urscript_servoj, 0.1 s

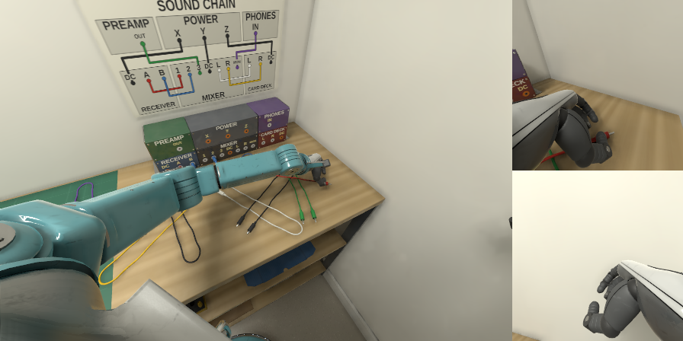R joints 22 10 13 139 16 -80 51, 524 -276 241, 67 47 -58, 71 -63 31, 11, tips 18 29 106, 18 65 107, 6 44 74. L joints 60 20 -61 75 31 -45 81, 657 38 30, 14 -60 -79, -97 -24 0, 12, tips 17 -28 106, 17 -66 108, 7 -44 74. Torso joints 275. Base. Head 28 45. Camera 153 38 513, 62 33 -71, 47 -88 0
servoj([0.3879, 0.1717, 0.2273, 2.4347, 0.2817, -1.3996, 0.8905]) # right
rq_move(226) # right
set_thumb([0.018, 0.029, 0.106]) # right
set_index([0.018, 0.065, 0.107]) # right
set_middle([0.006, 0.044, 0.074]) # right
servoj([1.0508, 0.3557, -1.0670, 1.3137, 0.5369, -0.7786, 1.4058]) # left
rq_move(224) # left
set_thumb([0.017, -0.028, 0.106]) # left
set_index([0.017, -0.066, 0.108]) # left
set_middle([0.007, -0.044, 0.074]) # left
set_torso([0.275])
set_base([0.000, 0.000, 0.0000])
set_head([0.4899, 0.7853])

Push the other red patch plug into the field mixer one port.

rq_move(225) # right
set_index([0.017, 0.065, 0.107]) # right
set_middle([0.006, 0.043, 0.075]) # right
servoj([1.0353, 0.3312, -1.0699, 1.2692, 0.5171, -0.7454, 1.4036]) # left
rq_move(225) # left
set_thumb([0.017, -0.027, 0.107]) # left
set_middle([0.007, -0.043, 0.073]) # left
set_head([0.4881, 0.7856])
